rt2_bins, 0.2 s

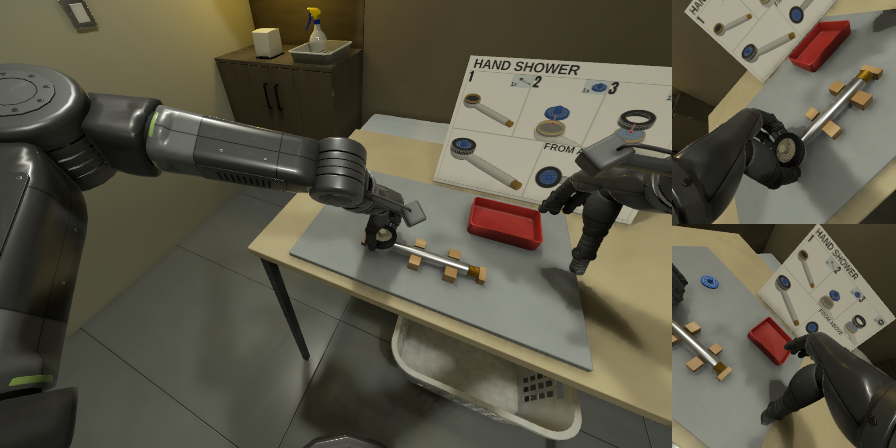R 490 -232 139, 0 0 -100, 100 0 0, 96, tips 15 -12 123, 21 106 124, 4 106 125, -13 107 122, -28 104 102. L 519 28 48, -1 0 -100, -89 46 1, 52, tips 17 -14 124, 21 -82 125, 4 -81 125, -12 -76 122, -28 -78 109. Base. Camera 171 20 430, 67 20 -71, 23 -97 -4

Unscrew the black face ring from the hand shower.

0 128 128 128 128 128 128 0 128 128 128 128 128 128 128 128 128 128 128 128 128 128 128 129 128 128 128 128 204 155 128 128 128 128 128 128 128 128 128 128 128 128 128 128 128 128 128 128
